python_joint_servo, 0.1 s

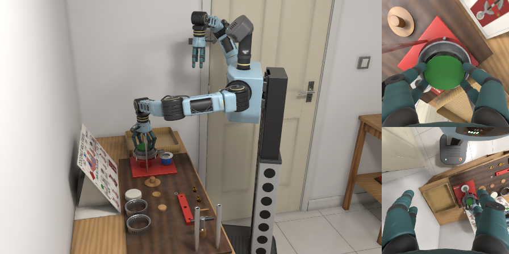R joints 151 44 -98 114 -35 103 163, 281 -132 526, 0 0 -100, 0 100 0, 112, tips 19 -66 131, 19 66 131, -19 66 131, -19 -66 131. L joints 84 22 -101 75 -92 77 29, 530 89 139, -1 0 -100, 91 -42 -1, 64, tips 19 38 131, 19 -42 131, -19 -41 131, -19 37 131. Torso joints 777. Base. Camera 87 1698 967, 11 -91 -40, -99 -13 1
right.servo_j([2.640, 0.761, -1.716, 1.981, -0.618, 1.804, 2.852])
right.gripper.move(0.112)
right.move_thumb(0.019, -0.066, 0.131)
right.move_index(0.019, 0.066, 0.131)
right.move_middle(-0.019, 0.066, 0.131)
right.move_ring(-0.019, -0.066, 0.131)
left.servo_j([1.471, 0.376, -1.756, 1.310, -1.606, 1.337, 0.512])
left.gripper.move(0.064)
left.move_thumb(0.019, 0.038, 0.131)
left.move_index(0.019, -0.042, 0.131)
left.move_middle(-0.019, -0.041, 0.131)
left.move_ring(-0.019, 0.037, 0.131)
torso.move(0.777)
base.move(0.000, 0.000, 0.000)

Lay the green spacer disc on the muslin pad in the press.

left.servo_j([1.471, 0.377, -1.757, 1.311, -1.607, 1.337, 0.512])
left.gripper.move(0.063)
left.move_thumb(0.019, 0.039, 0.131)
left.move_index(0.019, -0.043, 0.131)
left.move_middle(-0.019, -0.042, 0.131)
left.move_ring(-0.019, 0.038, 0.131)
